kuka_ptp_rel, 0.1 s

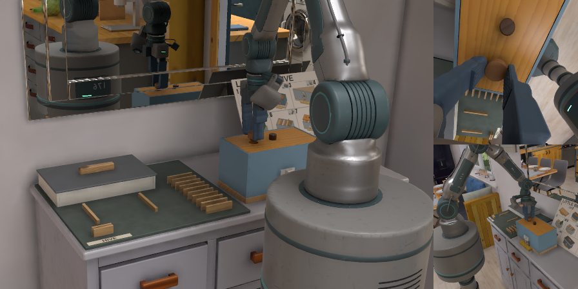R joints 13 33 112 -2 38 -101, 509 -111 174, -6 -1 -100, -100 0 6, 33. Torso joints 306. Base. Camera -911 869 748, 81 -48 -33, -50 -86 3

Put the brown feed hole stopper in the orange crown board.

PTP_REL {A1 0.02, A2 0.33, A3 0.05, A4 -0.01, A5 -0.38, A6 0.00}
GRIP(23.4)
